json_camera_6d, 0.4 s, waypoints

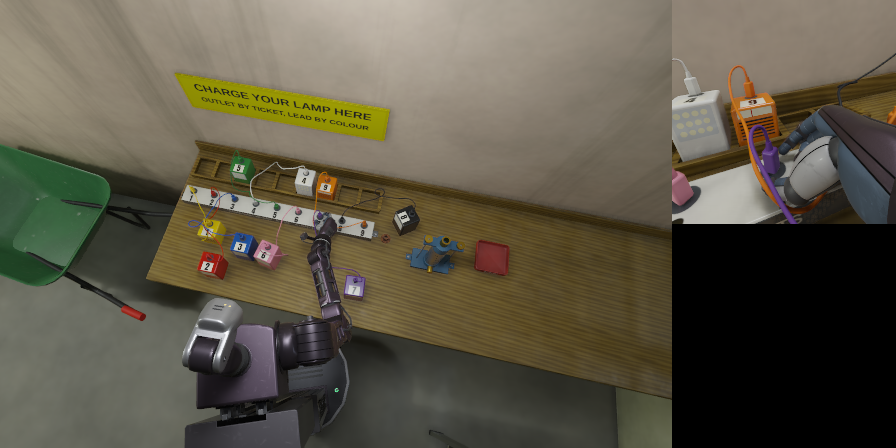R -58 -24 1449, -37 -39 84, 77 -64 4, 17, tips 13 18 104, 13 60 105, 6 36 62, -8 34 55, -18 33 49. Base. Camera 1387, -1 -37 -93
{"arm": {"position": [-0.058, -0.024, 1.449], "rotation": [-0.525, -0.658, -0.539, 0.766, -0.641, 0.037], "gripper": 0.017, "thumb": [0.013, 0.018, 0.104], "index": [0.013, 0.060, 0.105], "middle": [0.006, 0.036, 0.062], "ring": [-0.008, 0.034, 0.055], "little": [-0.018, 0.033, 0.049]}, "base": [0.000, 0.000, 0.000]}

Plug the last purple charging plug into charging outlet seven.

{"arm": {"position": [-0.047, -0.015, 1.401], "rotation": [-0.538, -0.643, -0.546, 0.763, -0.646, 0.009], "gripper": 0.017, "thumb": [0.012, 0.019, 0.104], "index": [0.013, 0.060, 0.105], "middle": [0.006, 0.036, 0.062], "ring": [-0.008, 0.034, 0.055], "little": [-0.018, 0.033, 0.050]}, "base": [0.000, 0.000, 0.000]}
